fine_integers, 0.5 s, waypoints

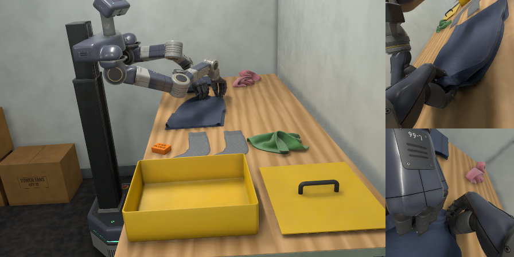R 553 190 24, 0 0 -100, 38 93 0, 0, tips 16 51 119, 21 60 126, 3 57 125, -13 51 122, -28 54 109. L 454 188 16, 11 -16 -98, -51 84 -19, 6, tips 15 -41 121, 21 -61 124, 4 -63 124, -12 -61 122, -28 -62 109. Base. Camera 483 -1811 639, -4 93 -38, 100 1 -8
55343,18952,2371,-6079,-30800,17,0,1579,5053,11912,2093,5982,12598,331,5659,12495,-1259,5117,12151,-2779,5352,10943,45381,18811,1612,-8378,29542,-2869,624,1524,-4092,12136,2099,-6140,12443,379,-6291,12393,-1243,-6084,12158,-2771,-6242,10933,0,0,0

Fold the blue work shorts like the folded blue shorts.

55376,18935,2405,-6081,-30797,25,0,2064,7561,10245,1963,3412,11423,462,4511,11883,-1257,5174,12143,-2772,5348,10944,45523,18560,1581,-8327,29326,-3669,0,1712,-5303,11646,2081,-5244,12157,375,-5870,12289,-1246,-5845,12167,-2772,-6022,10932,0,0,0
